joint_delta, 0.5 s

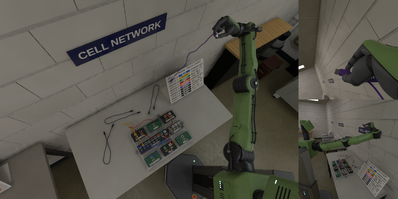R joints 23 108 16 95 170, 253 -652 1660, 63 77 -12, 66 -45 60, 3, tips 15 34 124, 16 59 125, 7 45 62, -10 44 56. Torso joints 860. Base. Camera 502 -64 2116, 3 -42 -91, -99 -13 2

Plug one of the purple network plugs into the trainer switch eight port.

R501500504497500497t502513496i502488496m500500500r500500500 B501500474
